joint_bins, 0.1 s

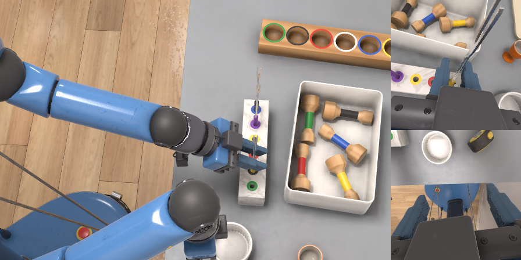R joints -17 7 108 0 -115 17, 449 -105 249, 0 0 -100, 0 -100 0, 94. L joints -17 -1 79 -13 -28 17, 577 90 130, 78 -12 -62, -16 -99 0, 22. Torso joints 845. Camera 478 -384 1376, -2 40 -91, 100 -8 -5

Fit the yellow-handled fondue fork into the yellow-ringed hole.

128 128 128 128 128 128 255 128 129 127 128 128 128 0 128
